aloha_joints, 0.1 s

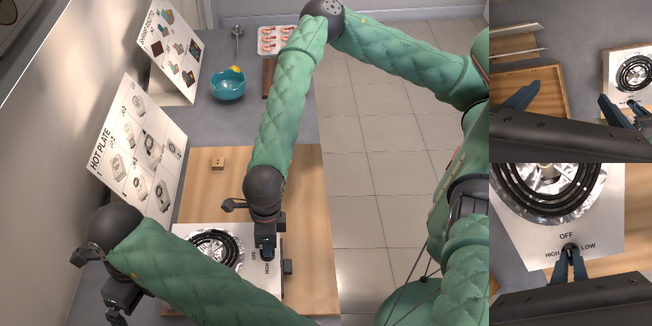R joints 119 -11 -101 93 -61 72 76, 512 389 108, 0 1 -100, 36 -93 -1, 11. L joints -1 111 15 95 112 -100 10, 608 706 286, 0 0 -100, 0 -100 0, 110. Torso joints 488. Camera 210 1043 1053, 34 -65 -68, -91 -40 -7
[-0.024, 1.934, 0.259, 1.653, 1.947, -1.748, 0.169, 1.00, 2.085, -0.190, -1.767, 1.630, -1.069, 1.265, 1.322, 0.10, 0.488]

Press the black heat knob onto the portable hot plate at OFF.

[-0.023, 1.933, 0.258, 1.654, 1.947, -1.748, 0.170, 1.00, 2.085, -0.189, -1.767, 1.631, -1.069, 1.266, 1.322, 0.00, 0.489]
